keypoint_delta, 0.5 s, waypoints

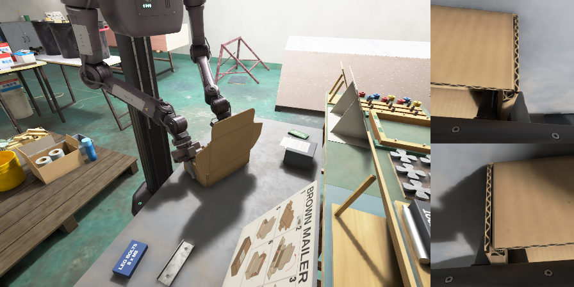R -77 584 644, 34 85 -40, 75 0 66, 9. L 96 573 796, 36 83 -42, 75 0 66, 9. Base. Camera 605, 0 56 83, 100 0 0

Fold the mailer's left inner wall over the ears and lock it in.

R498508502509496500502496495 L499509499499501501506501506 B500500500
